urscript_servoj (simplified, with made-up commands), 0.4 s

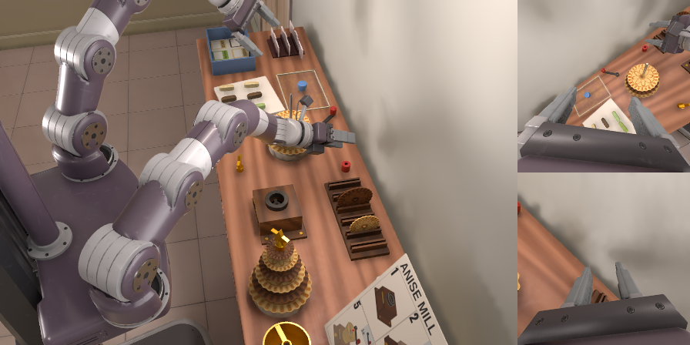R joints -35 75 0 63 72 -40 81, 693 83 120, 89 -12 -43, 26 -64 72, 43. L joints 31 31 18 68 -135 -49 -120, 605 380 298, 58 -27 -77, -76 -52 -39, 94. Torso joints 779. Base. Camera 96 -701 1035, 27 63 -73, 90 -43 -3
right: servoj([-0.6049, 1.3036, -0.0048, 1.0947, 1.2634, -0.6947, 1.4073])
right: rq_move(139)
left: servoj([0.5428, 0.5343, 0.3076, 1.1809, -2.3556, -0.8479, -2.0917])
left: rq_move(0)
set_torso([0.779])
set_base([0.000, 0.000, 0.0000])

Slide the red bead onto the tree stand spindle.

right: servoj([-0.5716, 1.3126, -0.0053, 1.0526, 1.3588, -0.5833, 1.5859])
set_base([0.000, 0.000, -0.0002])
